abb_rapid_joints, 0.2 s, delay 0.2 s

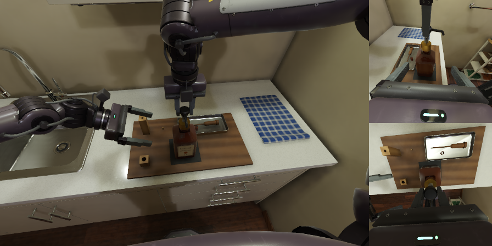R joints 130 16 -116 95 -72 36 166, 480 -51 258, 0 0 -100, 0 -100 0, 32. L joints 105 65 -118 114 -18 37 67, 458 72 215, 0 -89 -45, -100 0 0, 110. Torso joints 814. Base. Camera 132 -8 611, 64 -8 -76, -12 -99 0
T_ROB_R: MoveAbsJ [129.6,16.1,-116.2,95.4,-72.4,36.2,166.0], vmax, fine, tool0;
T_ROB_R: g_MoveTo 31.8;
T_ROB_L: MoveAbsJ [105.0,64.9,-118.5,113.6,-18.5,37.2,66.9], vmax, fine, tool0;
T_ROB_L: g_MoveTo 109.8;
Set_torso [814.2];
Set_base [0.0,0.0,0.0];

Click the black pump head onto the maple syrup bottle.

T_ROB_R: MoveAbsJ [128.4,15.8,-117.3,95.4,-71.1,35.4,166.2], vmax, fine, tool0;
T_ROB_R: g_MoveTo 21.8;
T_ROB_L: MoveAbsJ [104.8,64.4,-118.4,112.9,-18.4,37.5,67.1], vmax, fine, tool0;
Set_torso [812.8];
Set_base [-0.1,-0.2,0.0];
